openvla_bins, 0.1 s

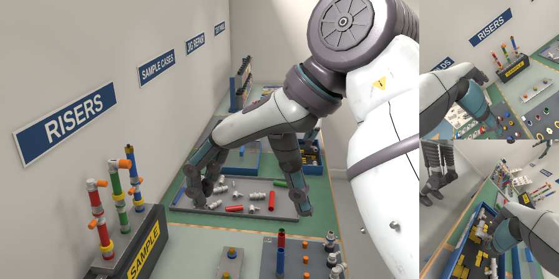R 428 22 1449, -17 88 45, -30 38 -87, 2, tips 22 43 153, 24 76 155, 9 55 81. L 58 81 463, 6 91 42, 94 9 -32, 119, tips 22 14 152, 30 -130 154, 6 -130 154. Base. Camera 714, -6 -91 -41

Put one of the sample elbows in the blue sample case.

128 132 130 129 129 129 0 128 128 128 128 128 128 128 128 129 128 128 128 128 128 128 255 128 128 128 128 128 128 128 128 128 128 128 128
